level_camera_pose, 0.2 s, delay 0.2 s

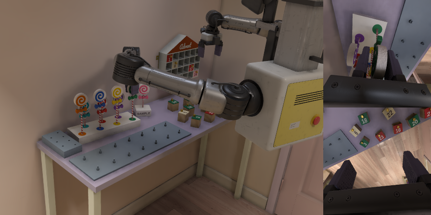R 269 416 1624, 0 100 0, 87 0 50, 94. L -98 576 1461, 5 100 2, 68 -2 -73, 30. Base. Camera 764, 3 41 91, 100 -7 0
R567604656500600500587500550094 L476644615505600502568498427030 B500500500

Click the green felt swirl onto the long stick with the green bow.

L476644615505600502568498427009
